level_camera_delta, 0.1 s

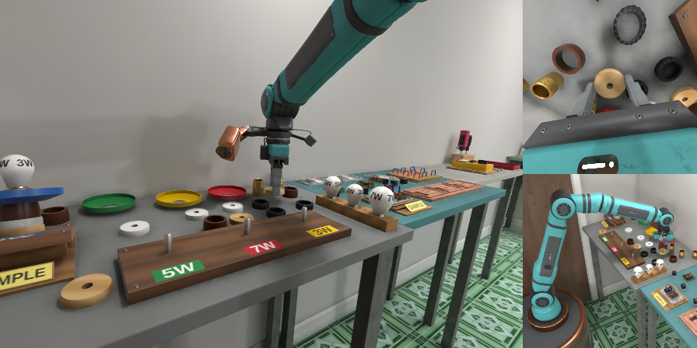R 46 183 683, 0 100 0, 5 0 -100, 53. Camera 978, 1 21 98, 100 -5 0

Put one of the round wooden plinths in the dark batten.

R512468461500521500494
